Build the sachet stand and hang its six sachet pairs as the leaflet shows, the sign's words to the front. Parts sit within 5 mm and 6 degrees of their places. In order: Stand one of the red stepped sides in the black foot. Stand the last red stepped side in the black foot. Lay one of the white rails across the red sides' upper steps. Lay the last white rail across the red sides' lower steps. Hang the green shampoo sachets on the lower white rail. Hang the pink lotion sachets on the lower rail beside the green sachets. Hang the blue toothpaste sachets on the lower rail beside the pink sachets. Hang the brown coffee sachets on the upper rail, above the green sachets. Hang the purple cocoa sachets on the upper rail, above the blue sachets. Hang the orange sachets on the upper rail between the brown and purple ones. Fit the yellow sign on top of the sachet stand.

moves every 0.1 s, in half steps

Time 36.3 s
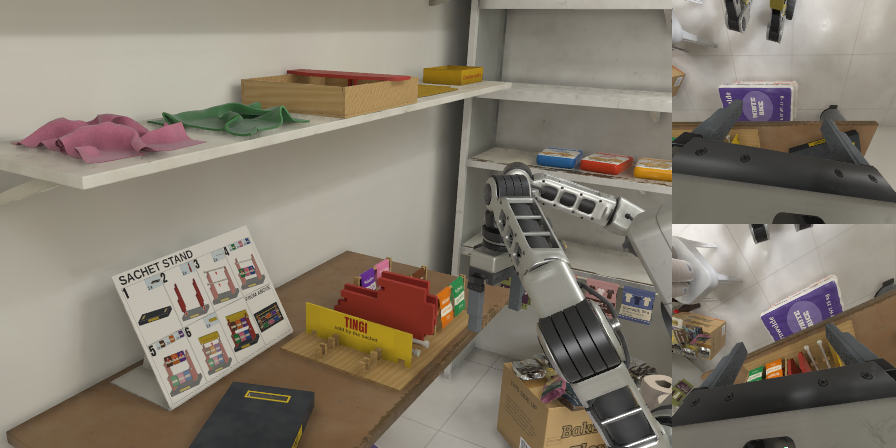C518 R597630568500600500427500431110e662599548 L572618492500600500427500431110e580592427

hold
R500498500 L500498500
R500490500e500490500 L500490500e500490500
R500480500e500478500 L500480500e500478500
R500470500e502468500 L500470500e500470500
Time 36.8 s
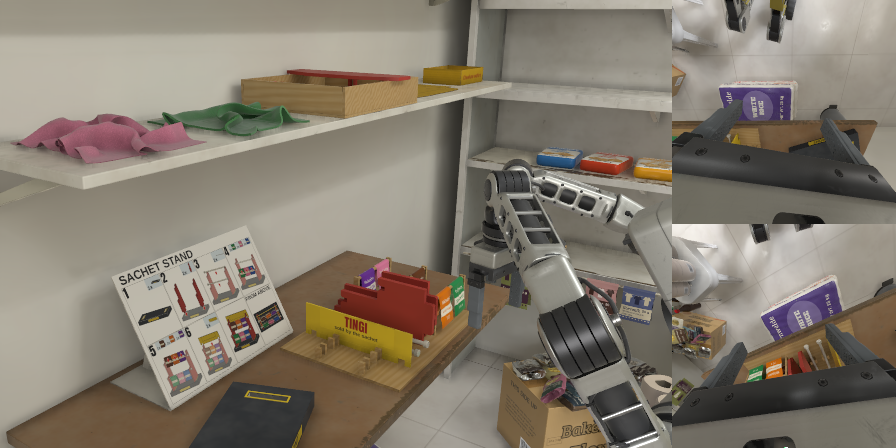C518 R597628568500600500427500431110e662597548 L572615492500600500427500431110e580590427

R500462500e500464500 L500464500e500464500
R500454500e496462498 L500456500e502458502
R500450500e494462497 L500450500e504456504
R500454500e496462500 L500452500e502458502
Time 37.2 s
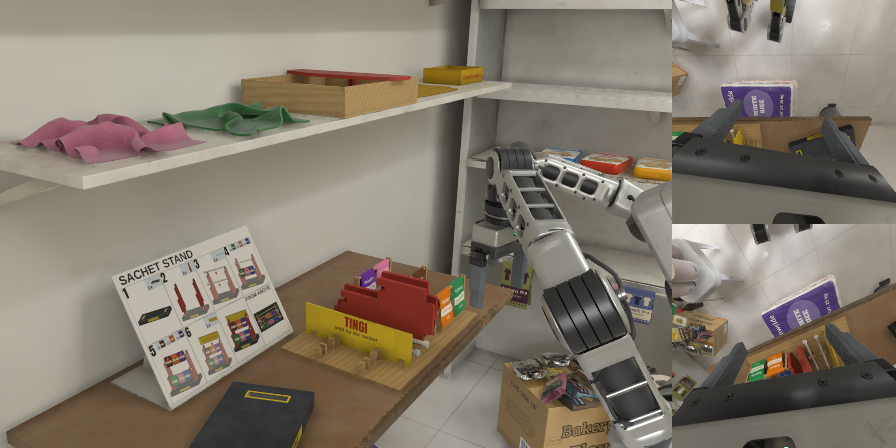C518 R597618568500600500427500431110e661589547 L572606492500600500427500431110e580581427

R500460500e498460500 L500458500e500460500
R500462500e500460500 L500460500e500460500
R500462500e502460500 L500462500e498460500
R500460500e500460500 L500462500e498460500
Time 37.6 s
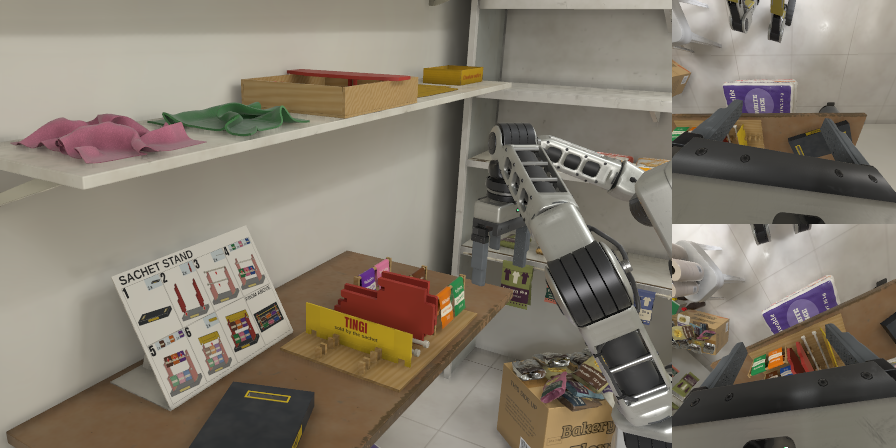C518 R597609568500600500427500431110e661580547 L572596492500600500427500431110e580572427

R500458500e500460500 L500460500e500460500
R500460500e500460500 L500460500e500460500
R500460500e500460500 L500460500e500460500
R500462500e500460500 L500462500e500460500
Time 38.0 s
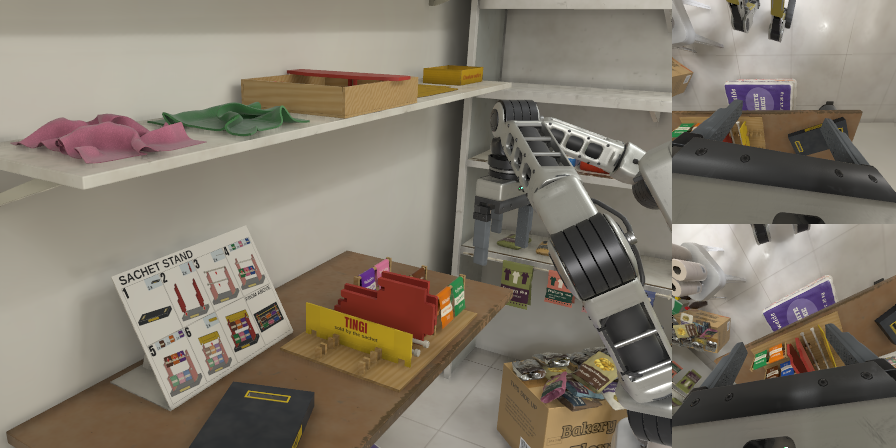C518 R597601568500600500427500431110e661571547 L572589492500600500427500431110e580563427

R500464500e502460500 L500462500e500460498
R500460500e500460500 L500460500e500460500
R500458500e498460500 L500458500e500460500
R500462500e500460500 L500462500e500460500
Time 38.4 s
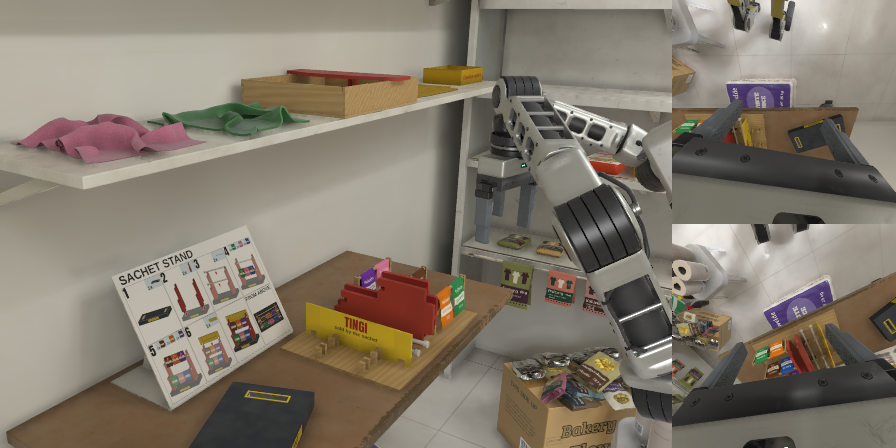C518 R597591568500600500427500431110e661562547 L572579492500600500427500431110e580554427

R500464500e502460502 L500464500e500462498
R500460500e500460500 L500460500e500460500
R500460500e500460500 L500460500e498460500
R500460500e500460500 L500460500e500460500
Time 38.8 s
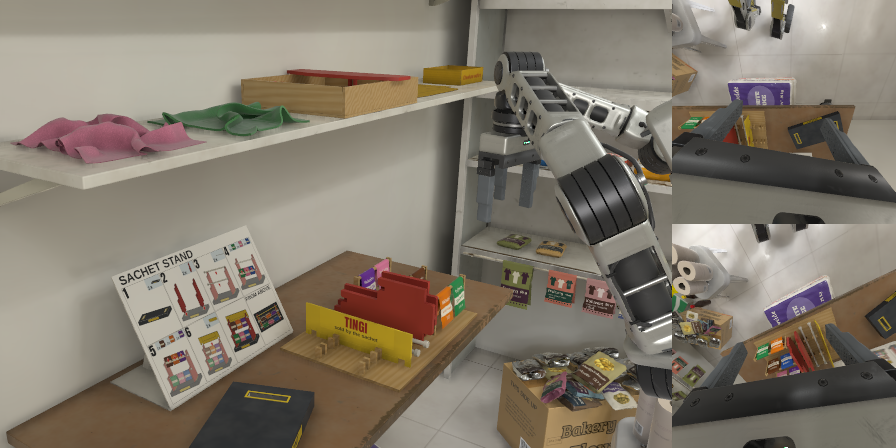C518 R597582568500600500427500431110e661553547 L572570492500600500427500431110e580546427

R500460500e500460500 L500462500e500460500
R500462500e500460500 L500462500e500460500
R500464500e502460502 L500464500e498462498
R500470500e506458505 L500470500e496462496
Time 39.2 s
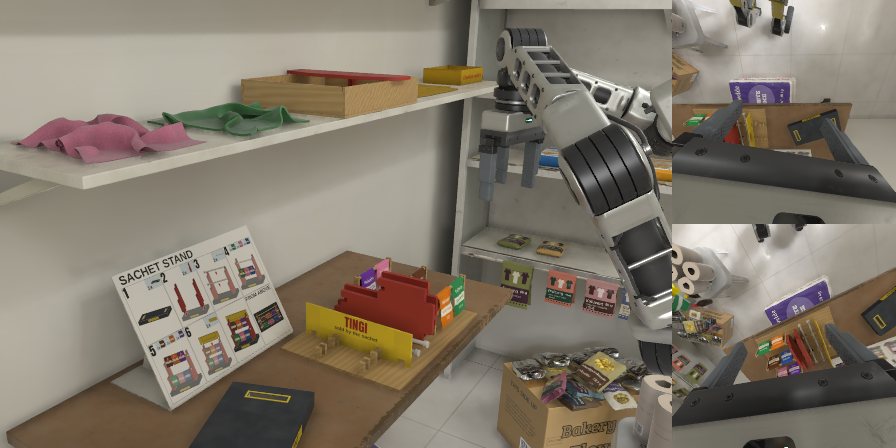C518 R597574568500600500427500431110e661544547 L572562492500600500427500431110e580537427

R500480500e506466503 L500480500e496472496
R500490500e502484500 L500490500e498486498
hold
hold
